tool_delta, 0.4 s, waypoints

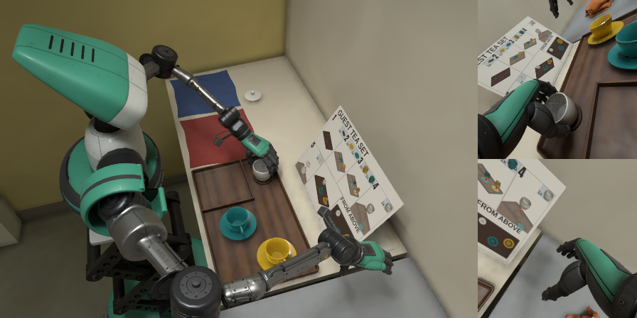R 273 972 470, 1 100 1, 97 -1 26, 90, tips 15 -6 124, 21 99 126, 4 99 125, -13 99 122, -28 100 105. L 27 1085 913, 17 98 -12, -81 20 56, 70, tips 15 -6 125, 21 -90 125, 4 -91 125, -13 -86 122, -28 -88 109. Base. Camera 1142, -4 75 66, 100 5 0

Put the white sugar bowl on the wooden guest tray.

R500500500500500500501t500500500i500501500m500500500r500500500l500500500 L500501505500500500485t501487500i500507500m500506500r500500500l500500500 B500500500
